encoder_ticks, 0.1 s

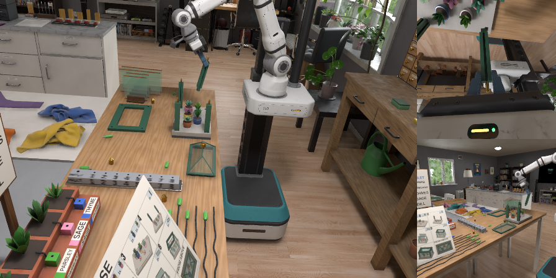R joints 69 21 98 5 93 8, 221 -372 270, -11 51 -85, -98 -21 0, 21. Torso joints 534. Base. Camera 1712 -427 733, -86 6 -50, 2 100 8
2835,2287,3158,2101,3104,2137,21,534,0,0,2048

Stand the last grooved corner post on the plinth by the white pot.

2874,2332,3196,2146,3111,2173,10,534,0,0,2048
